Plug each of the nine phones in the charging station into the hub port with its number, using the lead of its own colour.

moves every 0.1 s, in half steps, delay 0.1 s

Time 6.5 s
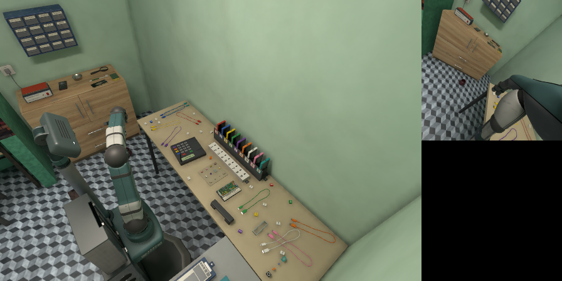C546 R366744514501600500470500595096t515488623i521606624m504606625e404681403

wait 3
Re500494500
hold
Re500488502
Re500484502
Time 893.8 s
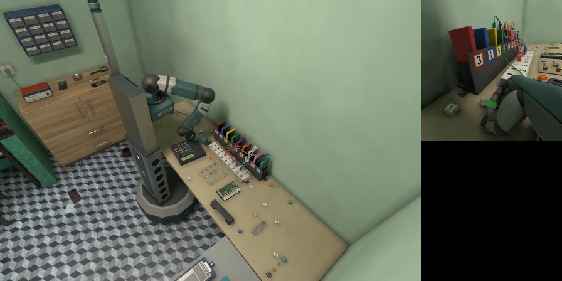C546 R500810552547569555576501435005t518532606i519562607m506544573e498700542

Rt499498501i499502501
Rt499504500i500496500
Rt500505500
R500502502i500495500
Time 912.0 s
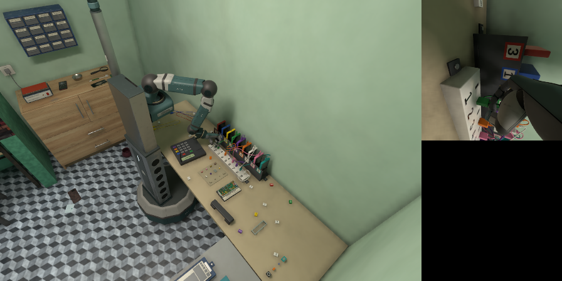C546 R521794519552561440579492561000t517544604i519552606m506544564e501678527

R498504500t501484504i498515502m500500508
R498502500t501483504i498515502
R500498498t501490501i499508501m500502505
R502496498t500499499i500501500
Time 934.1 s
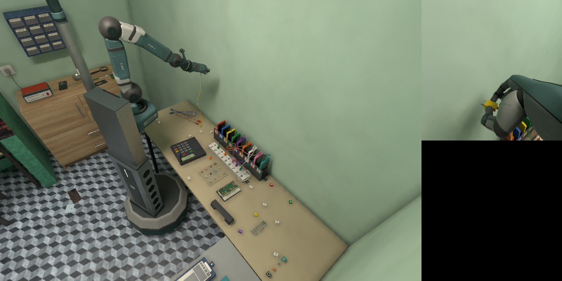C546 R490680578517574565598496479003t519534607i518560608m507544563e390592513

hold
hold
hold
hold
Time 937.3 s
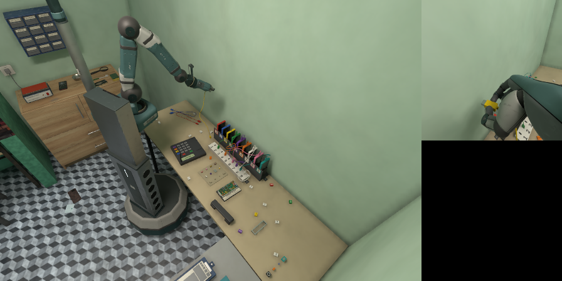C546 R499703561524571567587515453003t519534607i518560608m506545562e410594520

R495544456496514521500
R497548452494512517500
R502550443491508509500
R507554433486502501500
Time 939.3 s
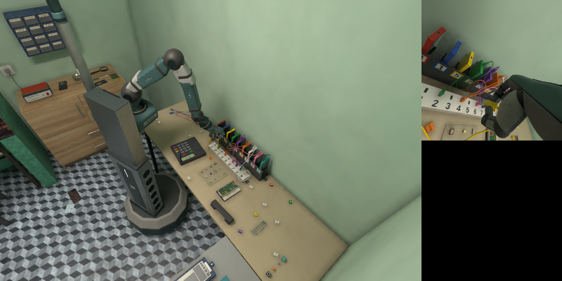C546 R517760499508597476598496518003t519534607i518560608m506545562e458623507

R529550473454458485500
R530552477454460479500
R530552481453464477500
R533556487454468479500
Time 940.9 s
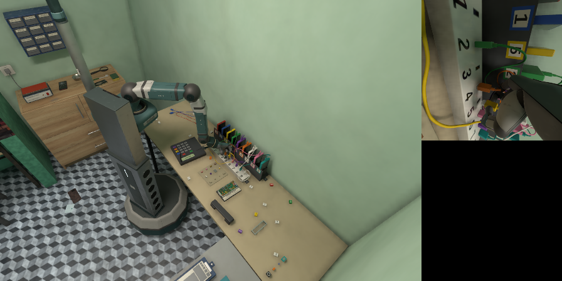C546 R539794496551563441575502566003t519534607i518560608m506545562e477671507

hold
hold
R502508498500500502500
R502514498
R500512498
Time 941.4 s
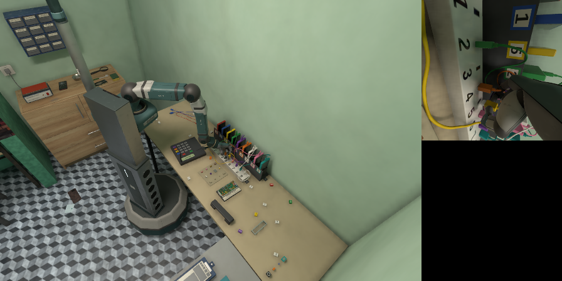C546 R539795496550563441575502566003t519534607i518560608m506545562e477671507

R498508498
R498506498
R498504498
R498502498
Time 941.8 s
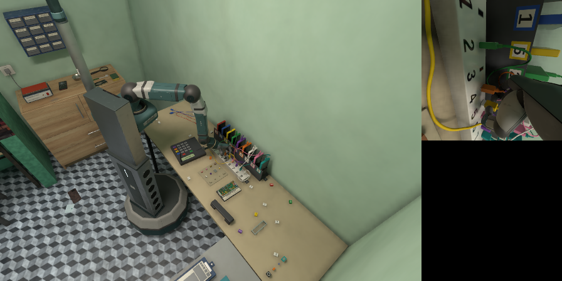C546 R538797496550563441575502566003t519535607i518560608m506545562e477673507

R496502498
R496504498
hold
hold
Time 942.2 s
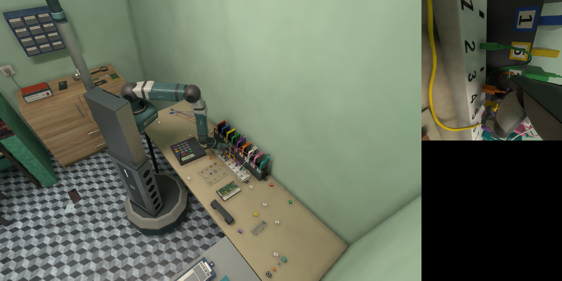C546 R538797496550563441575502566003t519535607i518560608m506545562e477673507

hold
hold
hold
R498502500
R498502502500500502500
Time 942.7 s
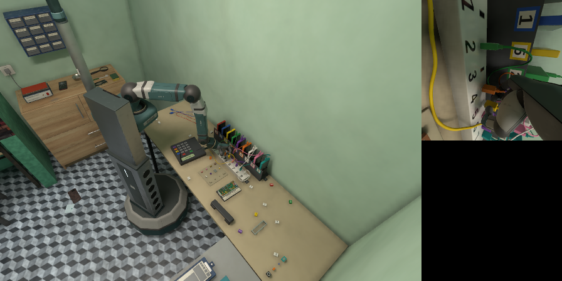C546 R538797496550563441575502566003t519535607i518561608m506545562e477673507

R500502500502502504500
R502502500505504506500
R502502498505504506500
hold
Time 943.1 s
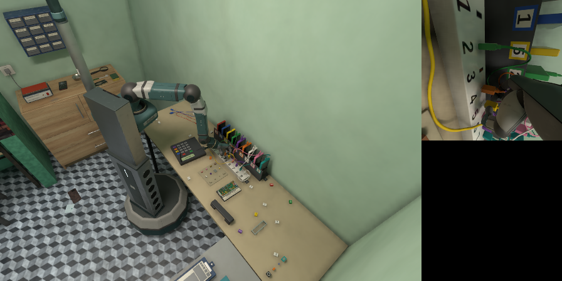C546 R538797496548566442576502565003t519535607i518560608m506545562e477672507

R498504498498500498500
R496504498493496495500
R496504498494496497500
hold
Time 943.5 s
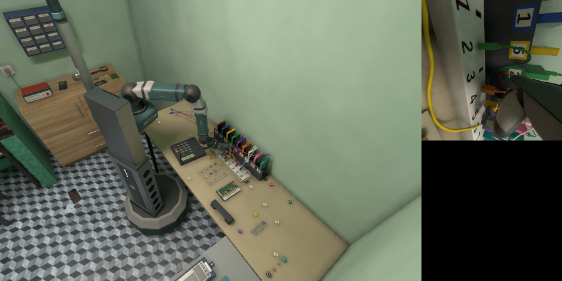C546 R538797496549564441575502566003t519535607i518560608m506545562e477672507

R498506500502502504500
R498506500505504506500
hold
hold
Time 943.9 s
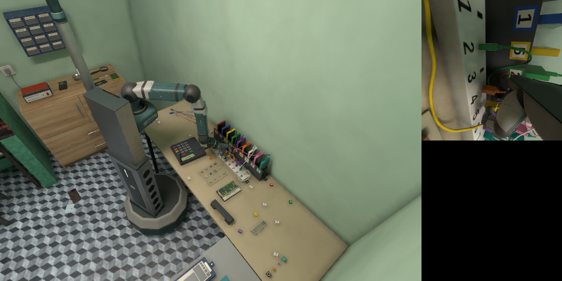C546 R538797496548566442576502565003t519535607i518561608m506545562e477672507

R500504500500500502500
hold
hold
hold
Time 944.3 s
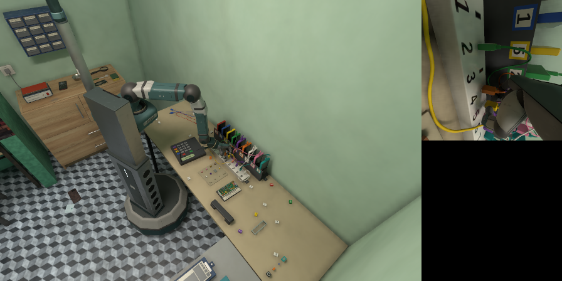C546 R538797496548566442576503565003t519535607i518560608m506545562e477672507

R498504498
hold
R500504498
R500506496
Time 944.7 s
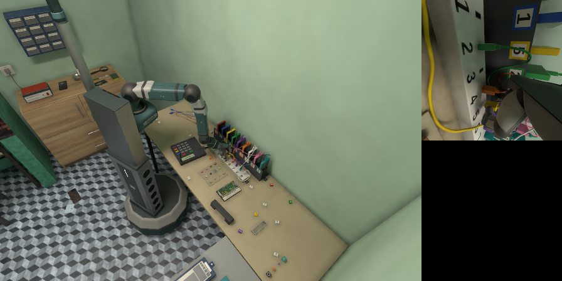C546 R538797496548566442576503565003t519535607i518560608m506545562e477672507

R500506496498500500500
R500506496498500498500
R498508496496498496500
hold
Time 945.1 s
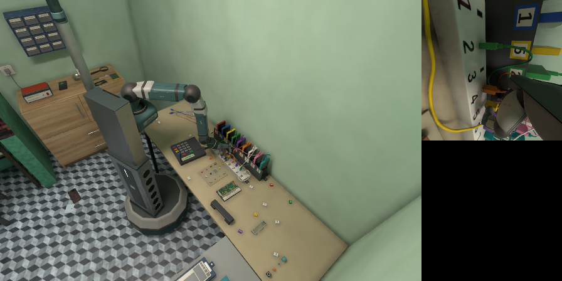C546 R538797496549565442576502565003t519535607i518561608m506545562e477673507

R498508500
R498508500502500504500
R498508498502502504500
R500508498502502504500
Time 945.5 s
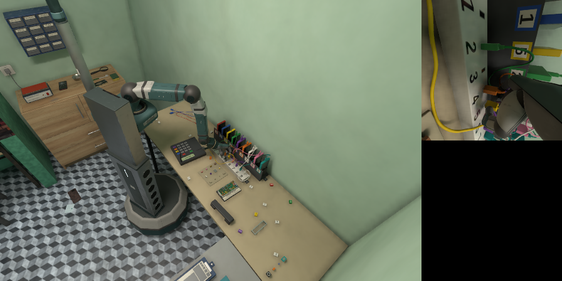C546 R538798496549565442575502566003t518535607i518561608m506545562e477673507

R500508496500500502500
R500510496498500500500
hold
R498510496498500500500
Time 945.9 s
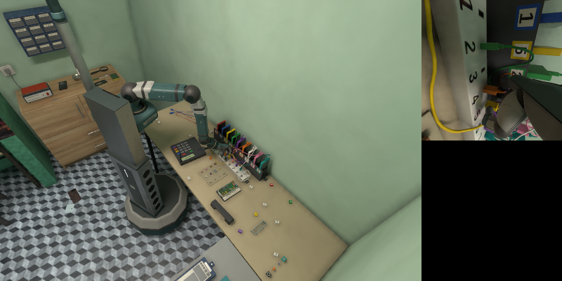C546 R538798496548565442576502565003t518535607i518561608m506545562e477673507

hold
hold
R496512498
hold
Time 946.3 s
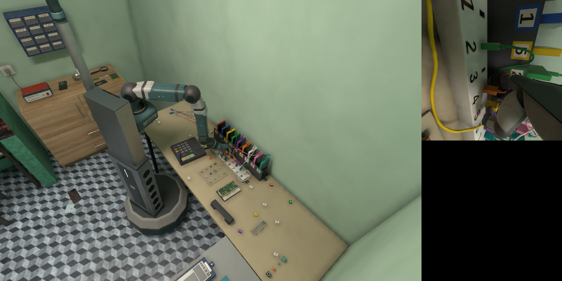C546 R538798496549565442576502565003t518535607i518561608m506545562e477673507

R496514498500500504500
R496514498502502504500
R496514498500500502500
R498514498496498500500
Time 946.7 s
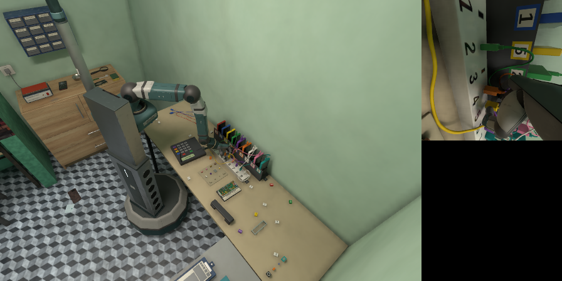C546 R538798496548566442576502565003t517535607i518561608m506545562e477673507

R500512496496498498500
R499514494
R497514494
R496514496500500504500
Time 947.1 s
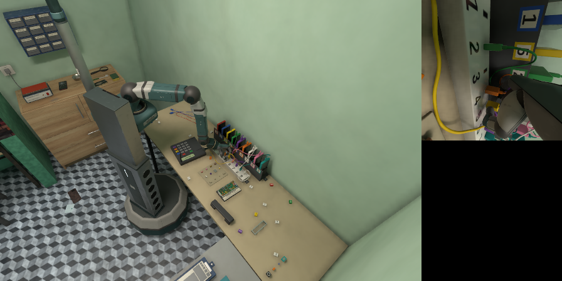C546 R538799496550564441575502566003t517535607i518561608m506545562e477675507

hold
R496516496
hold
R498518496
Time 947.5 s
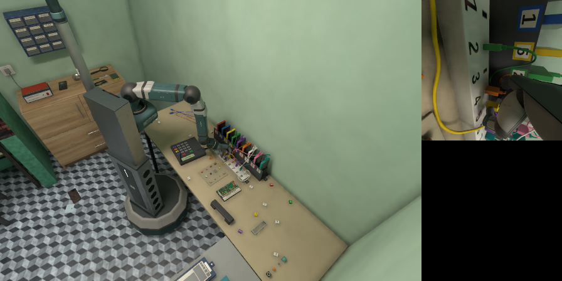C546 R538799496549565442575502566003t517535607i518561608m506545562e477674507

hold
hold
hold
hold
R498504498
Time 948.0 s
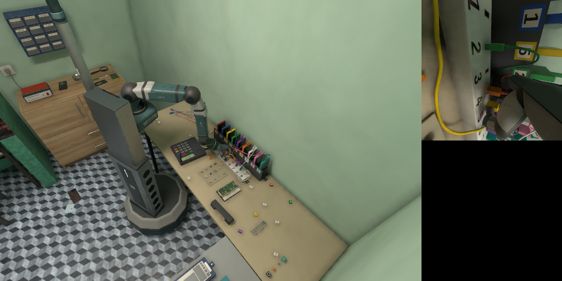C546 R538800496549565442575502566003t517535607i518561608m506545562e477675507

R500498498
R502498498
hold
hold
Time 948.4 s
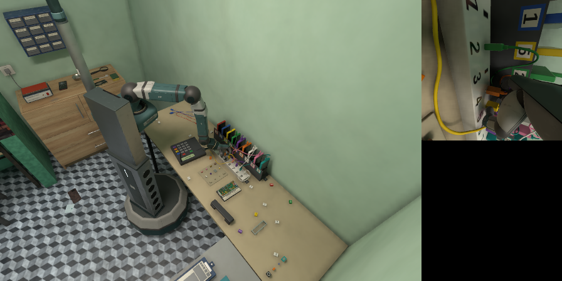C546 R538799496548565442575503566003t517535607i519560608m506545562e477674507

R500500500
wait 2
R500500500
Rt504524483i505478484m500500501
R500500498t502515491i502486491m500499504
Rt501502497i500498497m500499506
Rt500494499i499505499m500498508
Rt500493500i499506500m500499508
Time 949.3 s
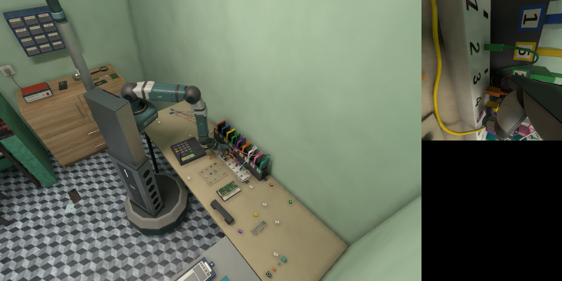C546 R538799496549565442575503566003t517534607i518560608m506544566e477674507

R500500498t500493500i499506500m500499504
Rt500497500i499505500m500501504
Rt500501500i500503500
Rt500501500m499501503
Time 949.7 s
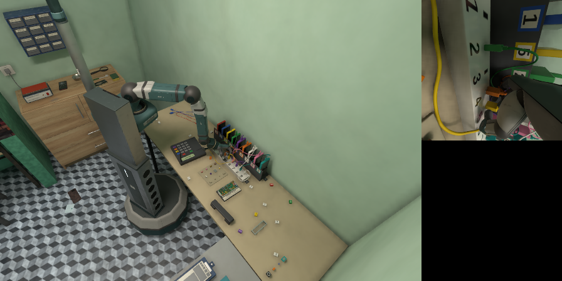C546 R538799497549565442575503566013t517527606i517566607m507543572e477674508

Rt500501500i500501501m499501502
R502500498
R500498500
R496492502i500500501
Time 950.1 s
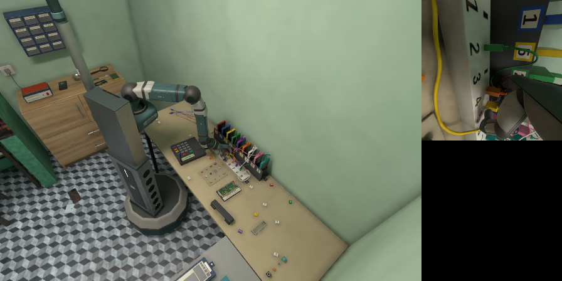C546 R538799496549565442575503566012t517528606i517567608m506544575e477674507

R493482507i500499500
R489476507500498500500
R488478505m501500499
R490486503i500499500
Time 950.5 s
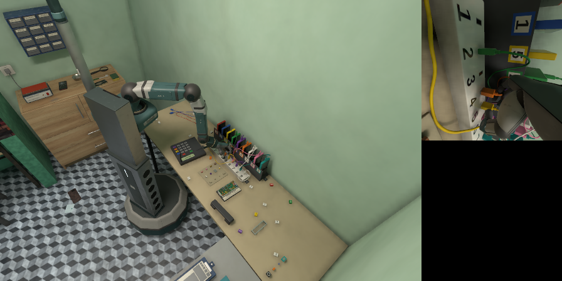C546 R537796498549565442575503566012t517528606i518567608m506544575e477671508

R496494500
Ri500499500
hold
hold
R488474501i500499499
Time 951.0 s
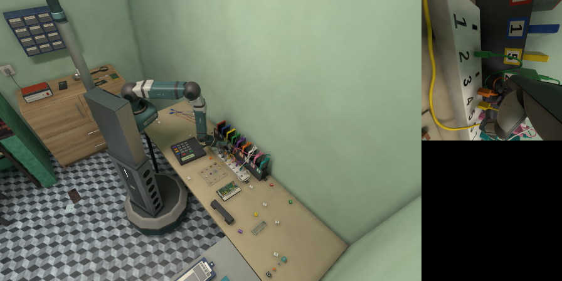C546 R535794498549565442575503567012t517528606i517566608m507544574e477669508

R472446501
R451434491500502500500
R434436481500506500500
R419446478500506500500
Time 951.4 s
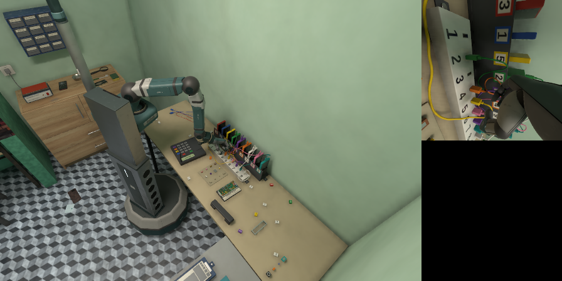C546 R529785498549565442575503566011t517528606i518565607m507544574e476659508

R410460483500504500500
R403476494
R400490504
R404498508
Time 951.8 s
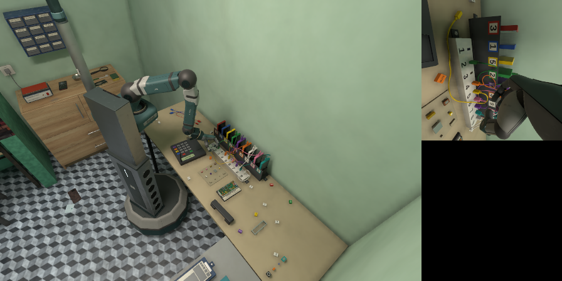C546 R510775496547565440577503564011t517528606i518565607m507544574e473649506

R412502507
R430502505
R452502505
R476502503
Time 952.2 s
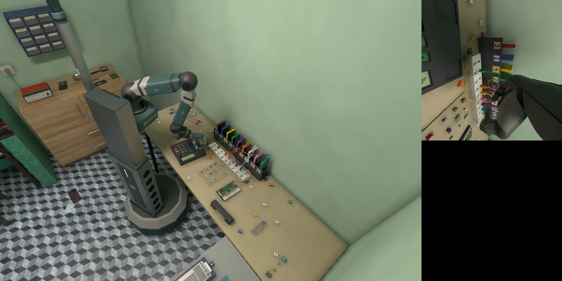C546 R491775498547565441577503564011t517528606i518565607m507544574e474653506

R492502499
R500500498
hold
B501500499
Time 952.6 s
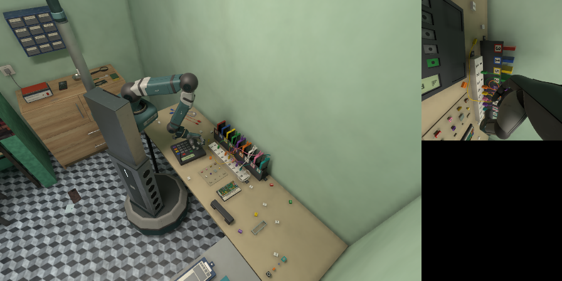C546 R488775498547565441577503564011t517528606i518565607m507544574e474654506

B509500492
B524500480
B539499466
R504502504 B549498455
